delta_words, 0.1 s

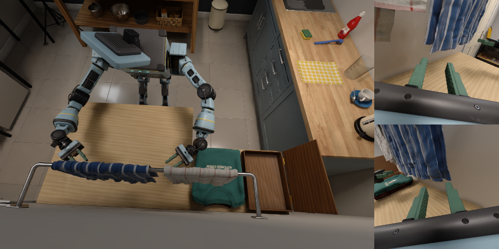R -523 932 197, 75 -1 -66, -66 0 -75, 33. L -61 948 190, -81 0 -58, -58 1 81, 35. Base. Camera 1131, 3 91 42, 100 -4 0

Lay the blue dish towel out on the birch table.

R right 7 down 2 near 5 cw 1 L left 7 up 1 near 7 ccw 1 B500500500
